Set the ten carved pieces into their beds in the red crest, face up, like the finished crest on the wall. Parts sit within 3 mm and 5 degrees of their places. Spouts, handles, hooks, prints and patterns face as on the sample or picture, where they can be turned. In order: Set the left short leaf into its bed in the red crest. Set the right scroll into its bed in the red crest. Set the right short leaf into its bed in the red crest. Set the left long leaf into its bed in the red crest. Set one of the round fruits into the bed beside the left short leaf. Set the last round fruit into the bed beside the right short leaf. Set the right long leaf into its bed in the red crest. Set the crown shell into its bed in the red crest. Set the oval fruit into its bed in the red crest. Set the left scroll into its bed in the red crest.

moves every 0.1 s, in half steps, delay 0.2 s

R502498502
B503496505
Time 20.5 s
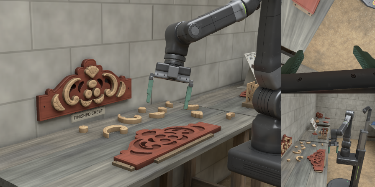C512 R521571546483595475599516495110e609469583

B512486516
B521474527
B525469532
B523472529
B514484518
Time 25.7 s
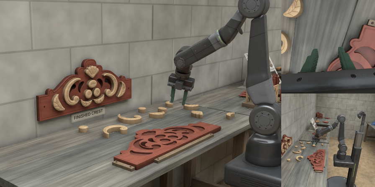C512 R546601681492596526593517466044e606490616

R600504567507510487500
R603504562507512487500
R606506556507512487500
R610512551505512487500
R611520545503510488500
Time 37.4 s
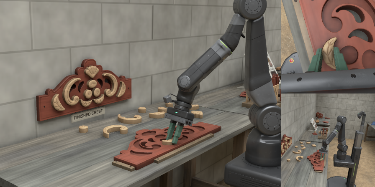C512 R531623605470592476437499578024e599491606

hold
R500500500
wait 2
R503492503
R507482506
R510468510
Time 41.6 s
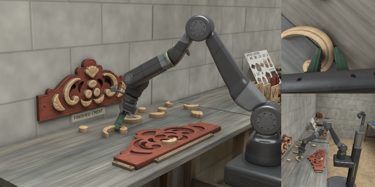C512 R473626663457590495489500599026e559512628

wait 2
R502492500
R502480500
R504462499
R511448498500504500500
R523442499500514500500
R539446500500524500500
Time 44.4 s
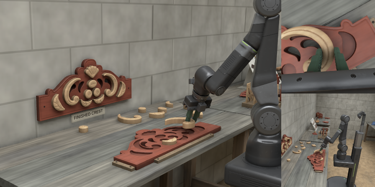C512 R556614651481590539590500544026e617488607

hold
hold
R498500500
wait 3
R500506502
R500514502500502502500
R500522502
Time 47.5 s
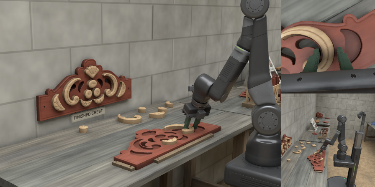C512 R555622651481591538590501543038e606490611

R507456508
R503460533500502500500
R498470565500504500500
R493480589500504500500
R489492606500506498500
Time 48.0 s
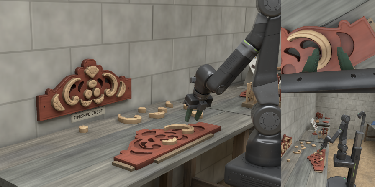C512 R557612653481590539591501542044e620488607

R487500616502506498500
R486502620502506500500
R486502620502506500500
R486502620502506500500
R486502620502506500500
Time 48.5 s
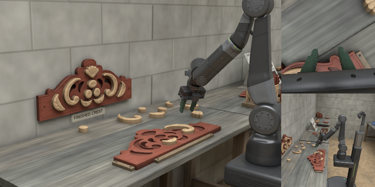C512 R553610681483590539593501538044e608490615

R488502618502506498500
R488502618504506499500
R486502618504506501500
R486502618502506500500
R486504620502506500500
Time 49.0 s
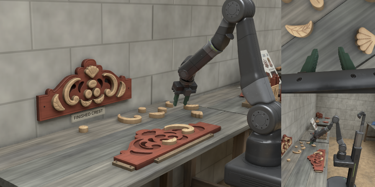C512 R549610714485590541594500533044e595495633

R486504620502506500500
R486508620
R486514620502504498500
R487520616502506500500
R487522606502506500500
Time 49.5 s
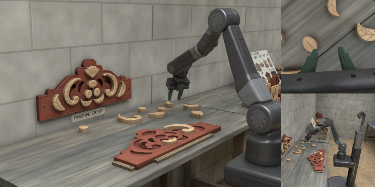C512 R545612747487590542596501529044e586507654

R490522584
R493520562502502500500
R495514534
R497508512
hold
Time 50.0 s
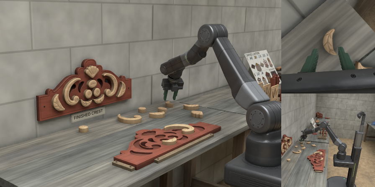C512 R541618774489590543597500525044e579523672

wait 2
R500498498
hold
R501498496
hold
R501496496
hold
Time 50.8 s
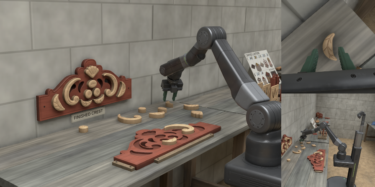C512 R541620775489589543597500525044e579525674

hold
R500506502
R497514505
R496522509
R495524511500500500460
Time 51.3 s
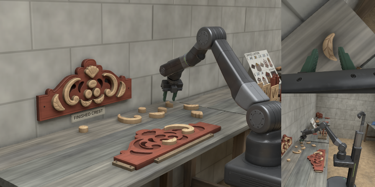C512 R541621776489589543597500525044e579525674

R498522510500500500460
R499514506502500500460
R500504500502500500466
R500502498
hold
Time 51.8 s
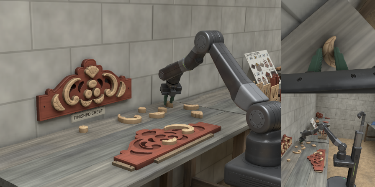C512 R540626778489589544597500525024e577529677

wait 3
R500494498
R501482496
R501462494500498500500
R501448484500494500500
R503442460500484500500
R501446431500472500500
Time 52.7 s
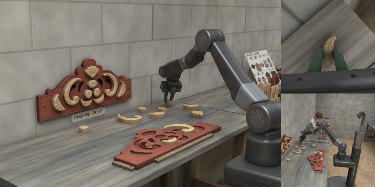C512 R540621778488589544597500526024e578528676

R503456404500458500500
R503470384500450500500
R503484374498446500500
R502496369498444500500
R503500367498442500500
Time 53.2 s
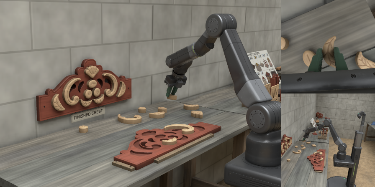C512 R541609754474589537582500558024e586511661

R505498368498442500500
R505498368498442500500
R505500368498442500500
R503500367498440500500
R503498367500440500500
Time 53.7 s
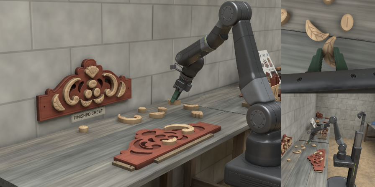C512 R542609719459589518540500592024e596499643

R505498368500442500500
R505500368498442500500
R505500368498442500500
R505498368498442500500
R503498367498442500500
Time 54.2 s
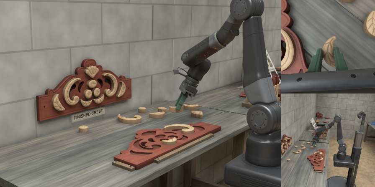C512 R544609683455589494486499599024e603492629

R502502369498440500500
R504506370498442500500
R504508370498444500500
R504510378498446500500
R504512390498450500500
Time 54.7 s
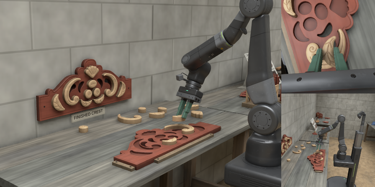C512 R545610647465589472436500577024e609490617

R502514415498462500500
R501512439500472500500
R501510467500484500500
R500506490
R500502500
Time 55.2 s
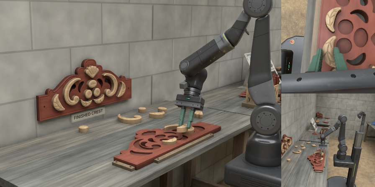C512 R546613623478589461413500549024e609489612

R500500500
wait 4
R502500502
hold
hold
R500500500
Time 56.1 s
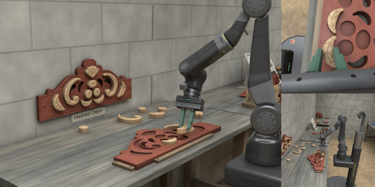C512 R546614623478589461413500549024e608489612

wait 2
R502508500
R502516498
R500520498
R500522500
R500520500498498500500
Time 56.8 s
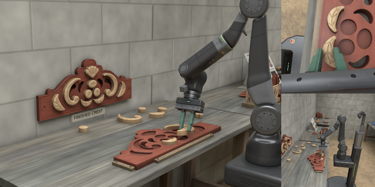C512 R546617623478589461413500549024e606490613

R500516500
R500512500500500500500
R502510500
R502508500
R500506500
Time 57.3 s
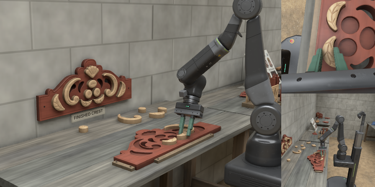C512 R546621623479589460412501548024e600491615

hold
hold
R502502498500500500512
hold
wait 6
R500500500
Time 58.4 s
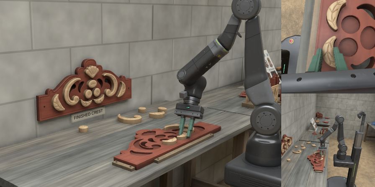C512 R546622623478589460412500548024e599491616

hold
hold
hold
R503492503
R507482508
R509470516
